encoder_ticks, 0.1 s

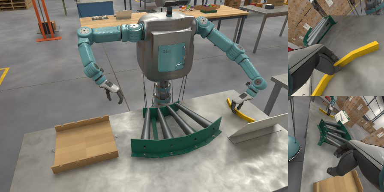R joints 83 101 -100 106 124 -49 -64, 327 -446 160, -4 4 -100, 63 78 0, 50, tips 15 14 124, 21 79 125, 4 80 125. L joints 56 40 -63 49 107 -73 -99, 492 314 11, 0 0 -100, 2 100 0, 5, tips 15 -36 124, 21 -57 125, 4 -57 125. Torso joints 363. Base. Camera 1284 -554 837, -79 24 -57, 30 95 -2
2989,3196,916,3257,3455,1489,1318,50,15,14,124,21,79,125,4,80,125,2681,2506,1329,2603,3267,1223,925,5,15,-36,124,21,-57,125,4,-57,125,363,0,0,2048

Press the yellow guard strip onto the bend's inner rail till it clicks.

2989,3196,916,3257,3456,1489,1318,50,15,14,124,21,80,125,4,80,125,2681,2507,1329,2605,3267,1223,926,0,17,-55,116,20,-44,120,4,-50,122,363,0,0,2048
